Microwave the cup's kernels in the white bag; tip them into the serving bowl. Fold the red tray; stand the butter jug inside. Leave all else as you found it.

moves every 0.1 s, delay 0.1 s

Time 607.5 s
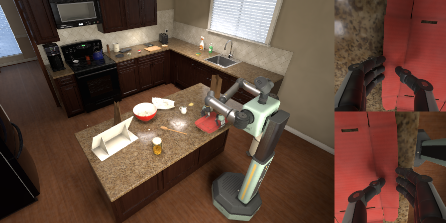C536 R639843650505600494564492424022t500480645i523520648m500520647r477520647e688737693 L606842690496600505565507424021t500520645i523481647m500481647r477481647e597743619

R496496505503501502500m500487495r500489496 L506499494i500512496
R495493506503501503500i500487495r500489496 L506496494497501498500
R495492507504501504500 L507495493496501497500
R495492507505500504500i500487495m500487495r500488496 L508495492495500496500r500512496
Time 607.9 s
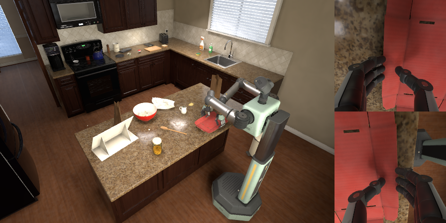C536 R639841650503600495564494423021t500480645i523519647m500519647r477519647e688736693 L606840690497600504564505424021t500520645i523481647m500481647r477481647e597743619

R494491508506500505500 L508495491494500495500
R493490508507501506500i500486495 L507496491493501495500i500512495m500512495
Rm500486495 L507499492495501496500
Ri500502501m500502501r500502500 Li500498501m500498501r500498501
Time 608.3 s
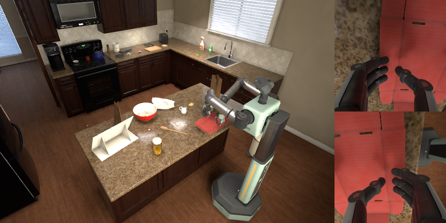C536 R637838653497600503563504423011t500480645i523509643m500509643r477510644e689733693 L608838688503600497564496423012t500520645i523490643m500490644r477490644e599742621

Ri500509504m500509504r500508503 Li500492503m500492503r500492503
Ri500510504m500510504r500509503 Li500491503m500491503r500491503
Rm500506502 Li500494502
Lm500497501
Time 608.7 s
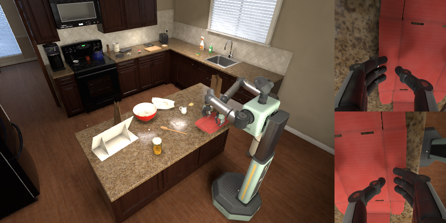C536 R637838653497600503563505423018t500480645i523516646m500516646r477516646e688733692 L608838688503600497564495423018t500520645i523484646m500484646r477484646e599742621

L500499499
R501499499i500501500 L500499500
hold
hold
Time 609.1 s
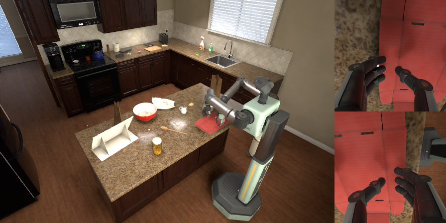C536 R637838653497600503563505423020t500480645i523518647m500517647r477518646e688733692 L608838688503600496564495423020t500520645i523482646m500482646r477483646e600742621

hold
R507499499501500501500 L494499505497500499500
R513498499502500502500 L486500512495499497500e542510522
R516498500503500502500 L488501515496499497500e551516524
R519498501503499502500 L493507511497500498500e545521519
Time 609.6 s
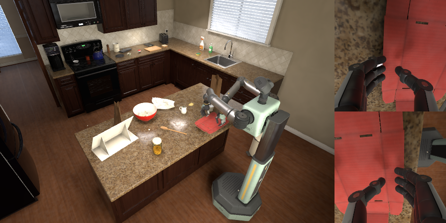C536 R639838653495600505563507423020t500480645i523518647m500518647r477518646e690733693 L605838690506600492564490424020t500520645i523482647m500482646r477483646e608744625

R520497500503500502500e509494505 L499513503498500498500e528521509
R521497498503500503500 L502513496e509514503
R520497498503500503500 L503509492e496505499
R519497499503500502500 L505505489500500500500e489497497
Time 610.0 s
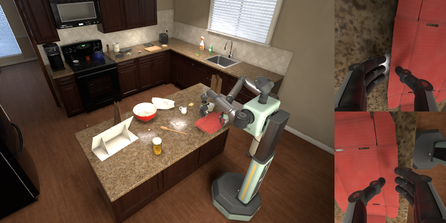C536 R648837653491599509563513424020t500480645i523518647m500518647r477518646e694730695 L604843694509599489564486425020t500520645i523482647m500482646r477483646e620750630

R517497499503500502500 L506500490e489494496
R510499499 L504498493e494498498
hold
hold
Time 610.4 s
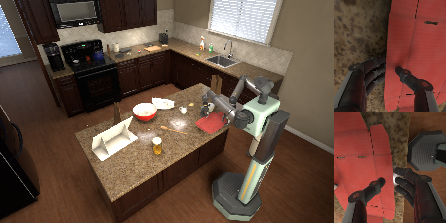C536 R654836653488598513563517424020t500480645i523518647m500518647r477518646e697729697 L605844691509599489564486425020t500520645i523482647m500482646r477482646e615748629

hold
hold
L501499497
R500499498
L501499496
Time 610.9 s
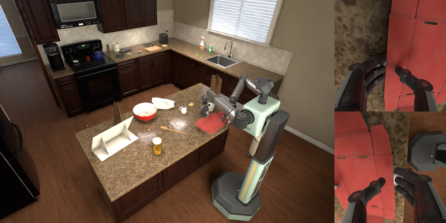C536 R654836653489599513563517424020t500480645i523518647m500518647r477518646e697729697 L605844691509599489564486425020t500520645i523482647m500482646r477482646e615748628

hold
hold
hold
hold
B499500500
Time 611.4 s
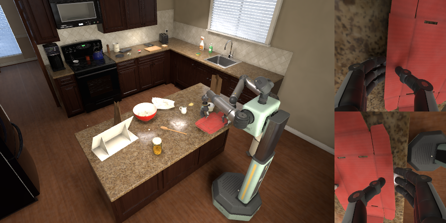C536 R654836653489599513563517424020t500480645i523518647m500518647r477518646e697729697 L605844691509599489564486425020t500520645i523482647m500482646r477482646e614748628

B497500500
B496500500
B494500500
B493500500
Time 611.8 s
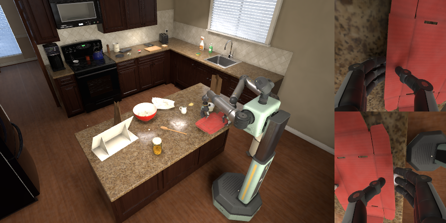C536 R655836653489599513563517424020t500480645i523518647m500518647r477518646e697729696 L606844690509599489564485425020t500520645i523482647m500482646r477482647e615748627

B492500500
B491500500
B490500500
B490500500
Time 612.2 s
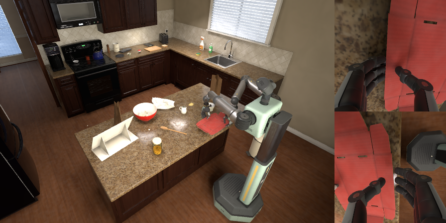C536 R657836649489599513563517424020t500480645i523518647m500518647r477518646e699729693 L608844687509599489564486425020t500520645i523482647m500482646r477482647e617748625

B490500500
B490500500
B490500500
B491500500
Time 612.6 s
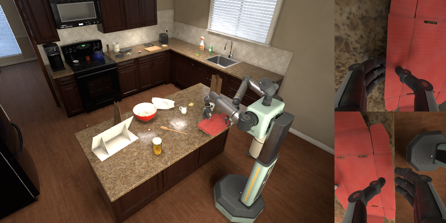C536 R660836646489599513563517424020t500480645i523518647m500518647r477518646e702729690 L611844684509599489564486425020t500520645i523482647m500482646r477482647e620748621

B492500500
B494500500
B495500500
B496500500
